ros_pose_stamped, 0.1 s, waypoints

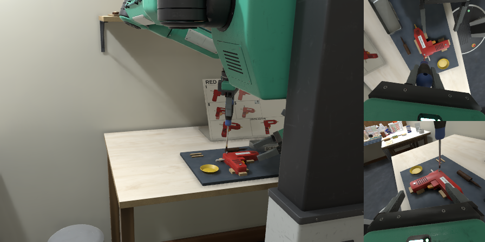R 410 -141 84, 30 83 -47, 94 -34 0, 110. L 507 -59 214, 1 -2 -100, -84 55 -3, 31. Base. Camera -686 461 562, 92 -26 -29, -27 -96 1
right_pose: {position: {x: 0.4101, y: -0.1412, z: 0.0838}, orientation: {x: -0.703, y: -0.491, z: -0.422, w: 0.296}}
right_gripper: {position: 0.1100}
left_pose: {position: {x: 0.5069, y: -0.0592, z: 0.2143}, orientation: {x: -0.477, y: 0.879, z: -0.014, w: 0.000}}
left_gripper: {position: 0.0313}
base: {forward: 0.0000, left: 0.0000, turn_left: 0.000}

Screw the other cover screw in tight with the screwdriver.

right_pose: {position: {x: 0.4102, y: -0.1409, z: 0.0837}, orientation: {x: -0.702, y: -0.494, z: -0.420, w: 0.294}}
left_pose: {position: {x: 0.5071, y: -0.0601, z: 0.2138}, orientation: {x: -0.745, y: 0.667, z: -0.020, w: 0.002}}
left_gripper: {position: 0.0003}
base: {forward: 0.0000, left: -0.0001, turn_left: 0.000}
